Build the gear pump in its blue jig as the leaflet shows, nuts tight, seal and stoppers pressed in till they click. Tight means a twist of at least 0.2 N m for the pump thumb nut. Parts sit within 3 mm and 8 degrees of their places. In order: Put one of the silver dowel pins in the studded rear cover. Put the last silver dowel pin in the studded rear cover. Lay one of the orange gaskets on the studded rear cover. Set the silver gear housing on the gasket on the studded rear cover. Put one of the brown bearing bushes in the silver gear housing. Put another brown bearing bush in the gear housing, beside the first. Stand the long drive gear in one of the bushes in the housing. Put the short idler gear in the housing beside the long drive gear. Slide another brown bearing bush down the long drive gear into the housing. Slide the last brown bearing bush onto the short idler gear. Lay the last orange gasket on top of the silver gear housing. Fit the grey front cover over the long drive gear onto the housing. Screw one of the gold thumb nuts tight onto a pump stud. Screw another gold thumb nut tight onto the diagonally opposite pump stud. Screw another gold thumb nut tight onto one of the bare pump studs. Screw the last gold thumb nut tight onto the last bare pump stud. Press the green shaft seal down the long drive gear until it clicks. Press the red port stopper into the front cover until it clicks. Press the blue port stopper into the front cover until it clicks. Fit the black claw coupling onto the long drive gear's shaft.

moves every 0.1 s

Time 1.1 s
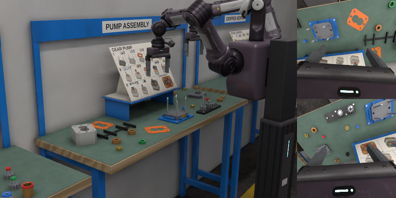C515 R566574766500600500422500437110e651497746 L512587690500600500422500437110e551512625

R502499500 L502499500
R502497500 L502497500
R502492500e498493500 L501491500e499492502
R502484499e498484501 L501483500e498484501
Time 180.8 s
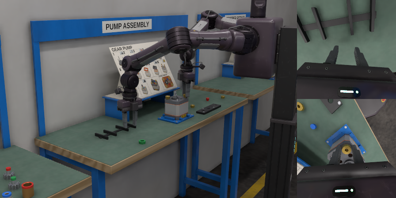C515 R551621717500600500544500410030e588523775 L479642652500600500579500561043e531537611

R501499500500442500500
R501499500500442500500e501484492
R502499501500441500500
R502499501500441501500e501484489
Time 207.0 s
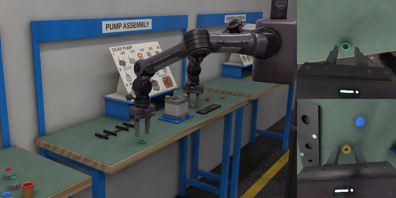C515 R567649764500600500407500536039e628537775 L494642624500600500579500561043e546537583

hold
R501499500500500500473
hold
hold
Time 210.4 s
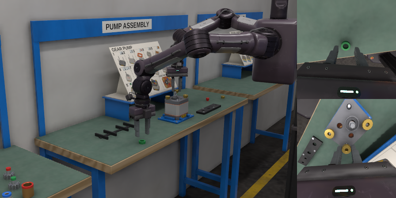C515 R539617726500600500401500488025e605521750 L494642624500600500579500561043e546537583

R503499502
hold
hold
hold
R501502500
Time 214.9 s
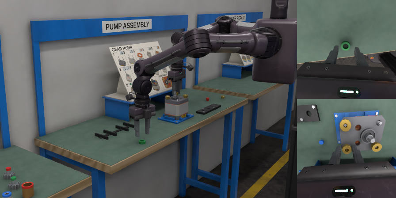C515 R539621727500600500441500419031e605531753 L494642624500600500579500561043e546537583

R502499499500496500500
R502499499500475500500
R502499500500453501500
R501499501500444501500e498487493
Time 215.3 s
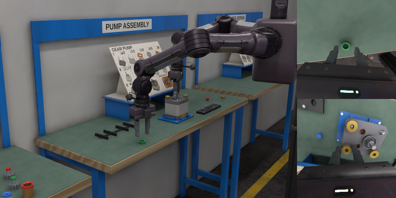C515 R539621726500600500474500403031e605529753 L494642624500600500579500561043e546537583

R501499501500442500500
R502499500501442500500
R502500500501442500500e498487490
R502499501500441501500
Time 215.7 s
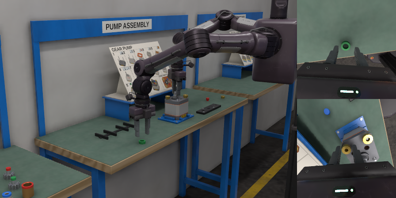C515 R539621726500600500558501418031e605522750 L494642624500600500579500561043e546537583

R502499501500441500500
R502499501500442500500
R501499500500442501500e498497495
R501499500500442501500e498502498
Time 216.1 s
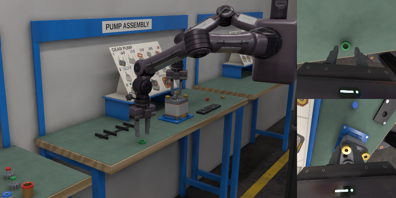C515 R539621727499600500600501494031e605518748 L494642624500600500579500561043e546537583

R502500500500442500500e498502497
R502500500501442500500e498501497
R502499500501442501500e498502498
R502499500500442501500e498502498
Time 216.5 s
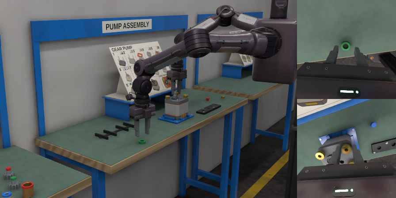C515 R539621726499600500568501573031e605517748 L494642624500600500579500561043e546537583

R502499501500441500500e498502497
R502499501500441500500e497503497
R501499500500442500500e497502496
R501499500500442501500e497501496
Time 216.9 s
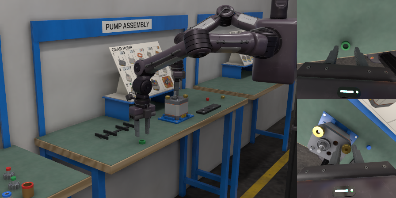C515 R539621727500600499486501599031e605517747 L494642624500600500579500561043e546537583

R502499500500442501500e498502498
R502499501500442500500e498503498
R502500501500442500500e497504497
R502500501500442501500e497503497
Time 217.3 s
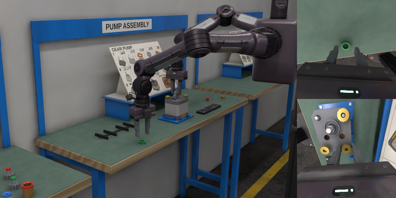C515 R539621727500600499415500552031e605517747 L494642624500600500579500561043e546537583

R502499500500441501500e497502497
R502499500501441500500
R502500500501446500470
R501499500500467500500
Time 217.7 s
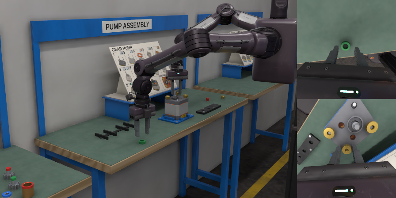C515 R539621727500600500405500469031e605514745 L494642624500600500579500561043e546536583

R502499500500488500500
hold
hold
hold
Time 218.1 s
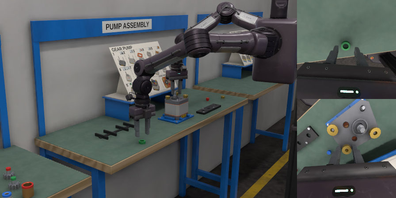C515 R539621726500600500409500459031e605514744 L494642624500600500579500561043e546536583

hold
hold
R502499501
hold
hold
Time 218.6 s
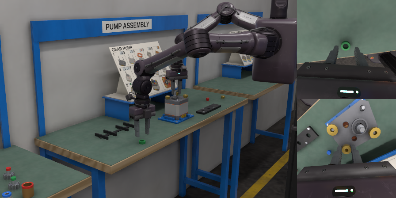C515 R539621726500600500409500459025e605514744 L494642624500600500579500561043e546536583

R502499501500525500500
R502499501499549500500
R502499501499558500500
R502499501500558500500
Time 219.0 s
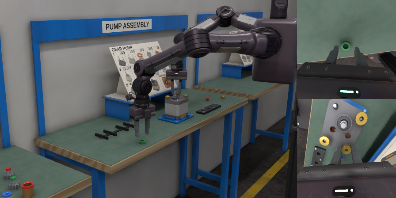C515 R539621726500600499404500528025e605518748 L494642624500600500579500561043e546536583

R502499501500558500500
R502499501500558500500
R502499501500558500500
R502499501499559500500
